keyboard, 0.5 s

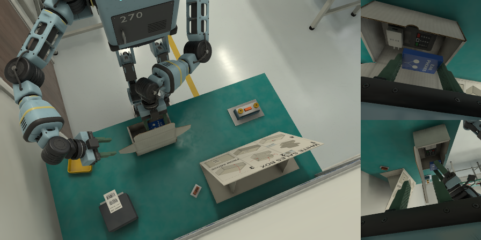R -229 1005 293, 65 71 27, -38 0 92, 46. L -66 1130 431, 14 92 -37, 93 0 36, 72. Base. Camera 1242, 3 93 37, 100 -3 0

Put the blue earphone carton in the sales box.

L> d3 f37 s1 x10
